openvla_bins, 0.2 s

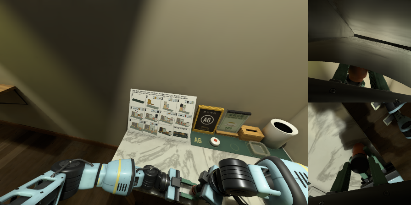R 188 347 434, -14 72 68, -61 48 -63, 37. L 175 388 476, 96 27 -6, 22 -60 77, 36. Base. Camera 633, 0 -79 -62

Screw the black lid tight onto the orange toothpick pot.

129 128 128 126 130 125 63 128 128 128 128 128 128 61 128 128 128
